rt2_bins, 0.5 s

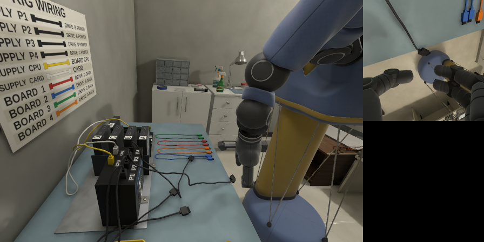R 363 -630 859, -28 25 -93, -92 22 34, 36, tips 0 -30 159, 15 28 160, -15 29 160. Base. Camera 787 -902 1231, -91 9 -41, 7 100 7

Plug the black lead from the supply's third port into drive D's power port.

0 131 126 128 133 138 199 194 128 128 128 128 128 128 128 128 128 128 128 128
